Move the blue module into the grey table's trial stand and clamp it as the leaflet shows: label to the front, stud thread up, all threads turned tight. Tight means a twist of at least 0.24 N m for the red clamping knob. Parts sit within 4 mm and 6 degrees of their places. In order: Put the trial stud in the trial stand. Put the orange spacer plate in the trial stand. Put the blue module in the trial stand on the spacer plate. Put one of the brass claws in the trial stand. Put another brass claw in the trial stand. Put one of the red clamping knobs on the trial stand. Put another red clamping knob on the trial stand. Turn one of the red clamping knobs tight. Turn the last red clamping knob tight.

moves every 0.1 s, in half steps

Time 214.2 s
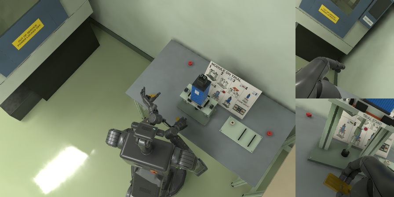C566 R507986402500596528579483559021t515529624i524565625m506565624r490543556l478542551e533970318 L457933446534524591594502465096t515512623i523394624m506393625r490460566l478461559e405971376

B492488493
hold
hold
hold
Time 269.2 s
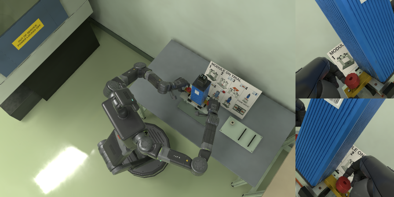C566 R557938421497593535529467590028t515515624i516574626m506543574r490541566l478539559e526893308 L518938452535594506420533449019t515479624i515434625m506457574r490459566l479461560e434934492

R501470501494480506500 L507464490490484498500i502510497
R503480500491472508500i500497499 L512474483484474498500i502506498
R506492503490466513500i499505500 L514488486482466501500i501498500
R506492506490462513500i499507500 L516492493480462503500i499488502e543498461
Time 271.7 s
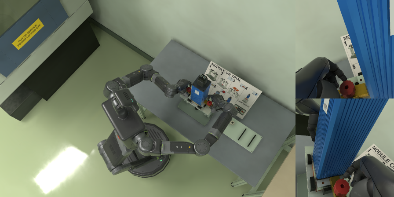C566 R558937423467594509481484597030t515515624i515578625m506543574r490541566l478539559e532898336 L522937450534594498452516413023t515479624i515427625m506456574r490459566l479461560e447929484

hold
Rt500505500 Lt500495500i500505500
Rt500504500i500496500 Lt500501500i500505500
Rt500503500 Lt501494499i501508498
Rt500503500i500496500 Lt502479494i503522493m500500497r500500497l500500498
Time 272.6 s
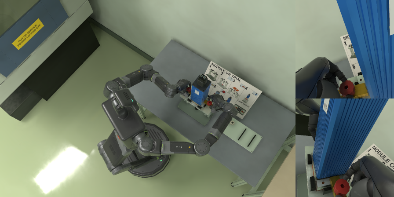C566 R558938423467594509481484597019t515522624i515568625m506543574r490541566l478539559e532898336 L522938450534594498452516414014t514474624i515433625m507456570r490459562l479460556e447929484

Ri500497500 Lm500500497l500500498
Ri500496500 Lm500500497r500500497l500500498
Rt500506499i500495499
Rt502521495i503481494m500500498r500500498l501500499 Lm500500497r500499497l500499498
Rt502528492i504475490m500500497r500500497l501500497
Ri504475490m500500497 Lm500500497l500499498
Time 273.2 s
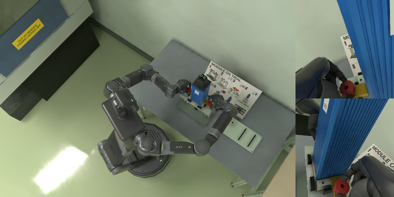C566 R558938423467594509481484597015t516525624i515566625m507543572r490541563l479540557e532898336 L522938450534594498452515413014t514474624i515433625m507456565r490459558l479459552e447929484

Rt502529491i504472489m500500497r500500497 Lm500499498r499499498
R497496500t502529490i505472488m500500497r500500497l500500498
Rt503531489i503469487m500500497l501501498
Rt508533487i496465482m500500497r500500497l500501498
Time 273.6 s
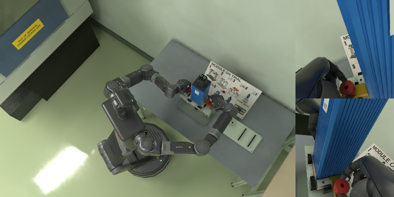C566 R558938422467594508481485597013t511527623i519566626m507543568r490541560l479540555e532897336 L522937450534594498452515414014t514473624i515433625m507455563r490458556l478459551e447929484

Rt511534486i501463481m500500497l500501498
Rm500500497r500501497l500500498
R497496506i505464482m500500497l500501498 L500498506
R496496510501502501500 L501498510500502500500
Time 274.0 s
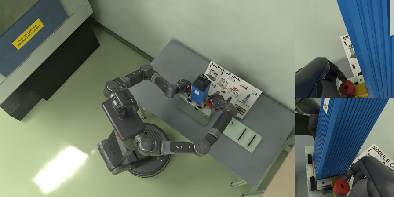C566 R558937423467594508481485597014t515525624i515565625m507543565r490541557l479541552e532897336 L522938450534594498452515414015t514474624i515434625m507455563r490458556l478459551e447929484

R494496508501514501500t507536485m500501498r499501498l500501499 L501498510499512499500
R496496507501528501500i507466483l500501499e499494465 L501498510500526497500
R496496504501536499500e495490443 L501498510501534499500
R496496504501538499500 L503498509501538499500
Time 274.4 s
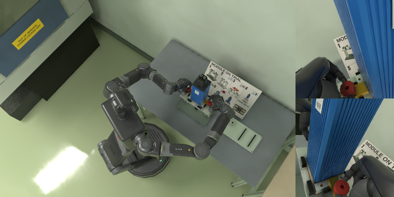C566 R558937423469594514497485599015t515524624i515564625m507544563r490542556l478542551e532896331 L522938451533594492438515423015t518475624i515435625m507455563r490458556l478459551e443929488

R496496504503538500500 L503498506500538497500
R497496503501540501500 L504496504500538497500
R499498504501540501500t507539484i506468484m500501500r500501500 L506496503500538497500t498461484i506533485m500500499r500499500l500499500
R499498504503540500500 L506496503499540499500
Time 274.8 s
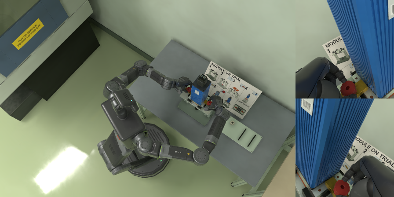C566 R558938423473594520522485596015t514524624i516564625m507545563r490542556l478542551e531895323 L523938451530594485422515440015t522476624i515436624m507455563r490458556l478458551e437929493

R497496503503538500500e492474466 L504496501499540499500e470488526
R499496504501538499500 L504496501500540497500t494461483
R499498504501540499500 L504496501500540497500
R499498504503540500500t513538484 L504496501499540499500
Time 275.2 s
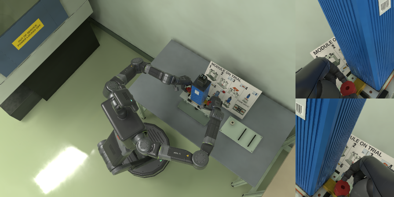C566 R558937423480594526545486588015t510525624i517564625m507545563r490543556l478542551e529889317 L523938451526594478410516460014t523475624i515436625m507455562r490457556l478458551e431927498

R500498503504540499500 L504496501500540500500
R500498503503540500500 L504496501500542500500t492461483i506533484
R500498503504540499500 L503496500500542497500
R500498503503538500500t515538484i504467484e497480497 L503496500499540499500t490461483
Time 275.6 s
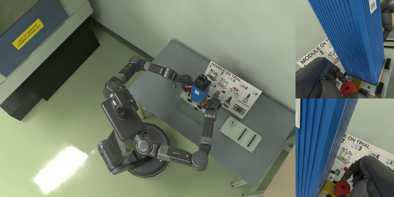C566 R558938422486594530565485575015t509525623i518564625m507545563r490543556l478542551e528884315 L523938451520594472403516484014t524475624i515436625m507455562r490457556l478458551e428925500

R500496503504526499500 L503496500499526499500
Rt517538484
Lt488461483
Rt520538484
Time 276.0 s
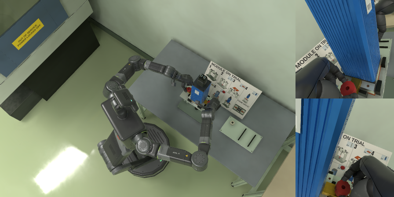C566 R557937422489594532570485570014t508525623i517564625m507545563r490543556l478542551e528882315 L524938451518594470402515490014t524475624i515436625m507455562r490457556l478458551e427924501

Lt486461483i506533483
R501498501t511520495i501482494 L497496500t493479494i504518494
R497498500t499500500i500499500 L493496498t501500500i500500501
R496498499t499499500i500501500 L490496498t500501500i500499500
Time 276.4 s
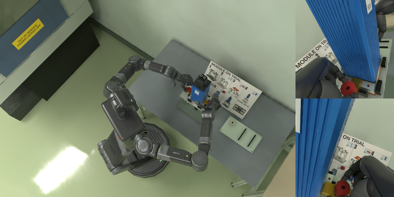C566 R557937422489594532570484569017t508524623i517565626m507545563r490543556l478542551e528882314 L523938451518594470402516491016t525476624i515434626m507455562r490457556l478458551e427924501

Rt500499500i501501500 Lt499502500i500499500
R496498496t501499500i500502500 L493498498500504500500t499502500i500500499
Rt501498500i500502500 L494498497t499503500i500499500
R496498499500492500500t503492500i499509500m500499504r500499502l501498502 L496492499t496507500i500493500m500501504r500501502l501502502
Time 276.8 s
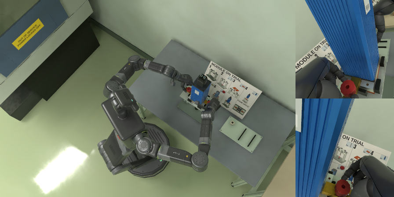C566 R557937422489594533571484569020t508522623i517568626m507545563r490543556l478542551e528883313 L523938451517594470402516492021t524479624i514430625m507455562r490457556l478458551e426924502

R499498499500476500500t504492500i498513499m500500506r500498506l500499503 L494482500t494508500i501489500m500501506r500502506l500501503
R501498501500464500500t505495501i498510500m500500506r500499505l501498505 L493466504t493505500i501488499r500501505l501502505
R503496503500460500500t504499501i499504500m500500506r500499503l500499503 L489450508t495502500i501496500m500500506r500501503l500501504
R500496503500458500500i500499500m500499505r500500502l501498504 L477446517t496500500i500501500m499500506r500500502
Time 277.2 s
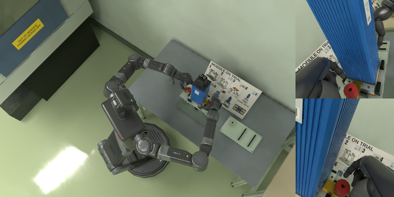C566 R558937422482594529554484583031t514515624i515579626m507544571r490541561l478540556e528884314 L521931451517594470402516493032t517485624i515420625m507457570r490459562l478460556e427922502

R499496501501456499500i500498500m500499504r500500502 L461456529r500500502l500500502
R499496501501456499500r500500502l501499503 L444472543r500500502
R499496504500456500500t501500500r500500502 L430486554m500500501r500500502l501500502
R499498504500456500500r500500502 L431496553r500500502
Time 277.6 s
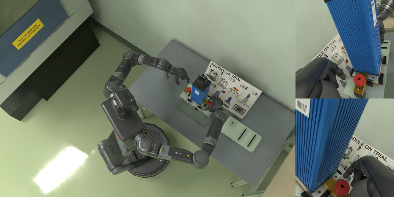C566 R558937422474594523528484595030t515516624i515578626m507544574r490541564l479539559e530891318 L511926460518594470402516492030t515485624i515422625m506457574r490459564l478460558e418919507

R499498504500456500500r500500502 L446498542r500500502
R499498501500458497500e509514544 L467500524l500500501
R500498500499458499500 L484498510r500501501e483490508
R500498500500458500500
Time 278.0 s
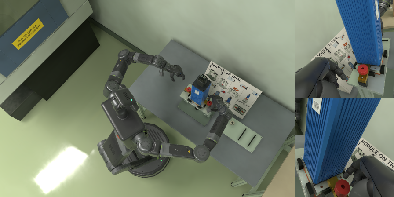C566 R557937422469594515500485599030t515516624i515578626m507544574r490541566l479539559e531895326 L505926464517594470402516493030t515485624i515422625m506457574r490460566l478461559e409918510

R500496503500456500500
R499498501500466500500
R499498501500480500500
R499498499
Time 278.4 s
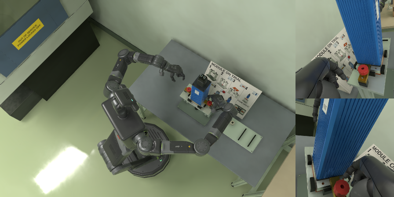C566 R558937423467594509481484597030t515516624i515578626m507544574r490541566l479539559e532896336 L505926465517594470402516493030t515485624i515422625m506457574r490460566l478461559e409917511

hold
hold
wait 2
R499498499
R500498497
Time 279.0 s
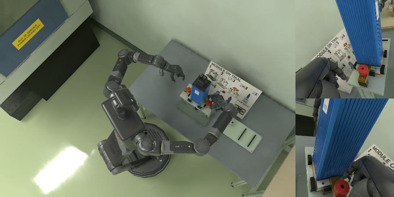C566 R558937423467594509481484597030t515516624i515578626m507544574r490541566l479539559e532896336 L505926464517594470402516493030t515485624i515422625m506457574r490460566l478461559e409917511

hold
hold
hold
Rt500503500i499497500
Rt500505500i499495500
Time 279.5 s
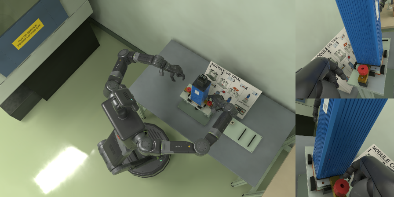C566 R558937422467594509481484597028t515517624i515576626m507544574r490541566l479539559e532896336 L505926464517594470402516493030t515485624i515422625m506457574r490460566l478461559e409917511

Ri500495500
Rt500504500i500494500
Rt500504500i500494500
Rt500504500i500494500
